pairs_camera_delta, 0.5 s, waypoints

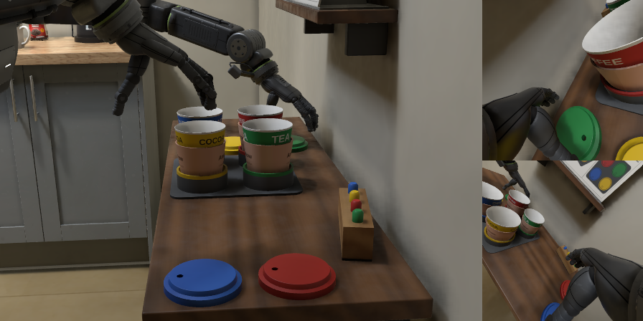R -103 -70 784, 1 95 30, 94 -11 32, 81, tips 13 -21 98, 18 99 98, 3 99 100, -10 99 97, -24 97 79. L 98 -73 1303, 3 96 29, -90 -11 42, 81, tips 13 21 97, 17 -100 98, 3 -101 99, -10 -101 96, -24 -98 78. Base. Camera 370, -1 -95 -30

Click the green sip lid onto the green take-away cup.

R: position x=+0 y=+0 z=+0 thumb thumb_x=+0 thumb_y=+0 thumb_z=+0 index index_x=+0 index_y=+0 index_z=+0 middle middle_x=+0 middle_y=+0 middle_z=+1 ring ring_x=+0 ring_y=-1 ring_z=+1 little little_x=+0 little_y=+0 little_z=+0 | L: position x=-1 y=+34 z=+10 thumb thumb_x=+1 thumb_y=+0 thumb_z=+0 index index_x=+0 index_y=+0 index_z=+0 middle middle_x=+0 middle_y=+0 middle_z=+0 ring ring_x=+0 ring_y=+0 ring_z=+0 little little_x=+0 little_y=+0 little_z=+0 | base forward=+0 left=+0 turn_left=+0.0
